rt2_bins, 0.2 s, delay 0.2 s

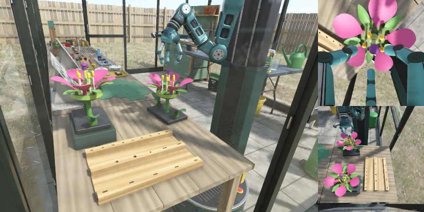R 319 -148 311, 1 1 -100, -100 -1 -1, 60, tips 0 -38 152, 33 19 152, -33 19 153. Base. Camera 933 642 509, -53 -74 -41, -82 57 4

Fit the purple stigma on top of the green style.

0 150 129 144 127 121 126 152 128 128 128 128 128 128 128 128 128 128 128 128
